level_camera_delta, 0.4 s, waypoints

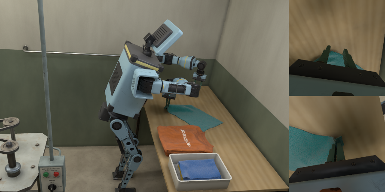R 316 1115 1951, -1 100 0, -98 -1 22, 4. L 589 1017 2160, 1 100 0, 93 -1 -36, 41. Base. Camera 1981, 5 47 88, 99 -11 0

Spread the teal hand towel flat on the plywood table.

R498500494500498500498 L501502494500502500500 B500500500
